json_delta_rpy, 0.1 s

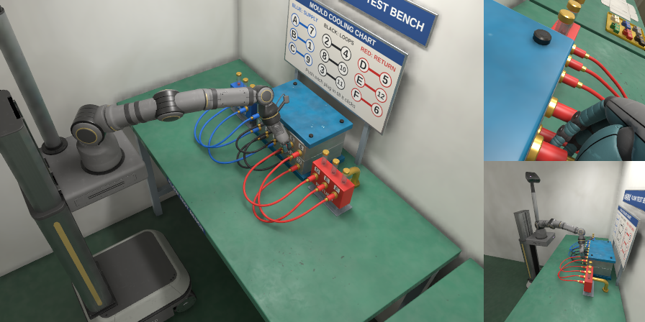R 627 -292 131, 32 12 -94, -22 -96 -19, 10, tips 9 32 103, 19 54 106, 4 55 105. Base. Camera -103 -1126 1190, 38 58 -72, 83 -55 0

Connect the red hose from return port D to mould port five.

{"arm": {"position": {"x": -5.3, "y": -3.2, "z": 0.5}, "rotation": {"roll": -0.2, "pitch": 0.2, "yaw": -0.4}, "grip": 0.00}}
